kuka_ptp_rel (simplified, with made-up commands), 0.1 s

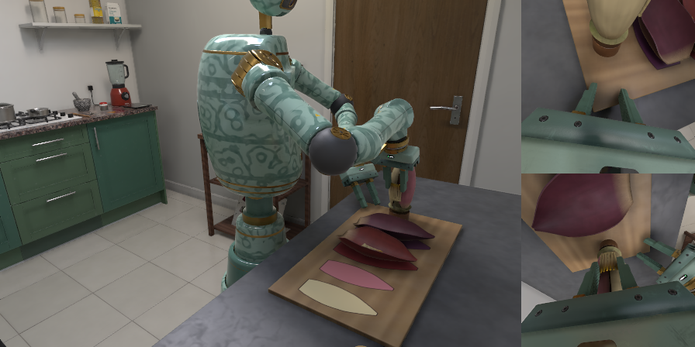R joints 55 51 -64 120 -144 97 158, 411 -181 131, 16 22 -96, -82 57 0, 32. L joints 62 20 -105 107 35 -55 68, 365 -71 27, 34 -55 -76, -85 -53 0, 40. Torso joints 416. Base. Camera 177 -1156 512, -14 93 -34, 99 13 -4

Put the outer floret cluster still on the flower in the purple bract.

R: PTP_REL {A1 -0.06, A2 0.09, A3 0.03, A4 0.04, A5 0.02, A6 -0.05, A7 -0.02}
R: GRIP(29.7)
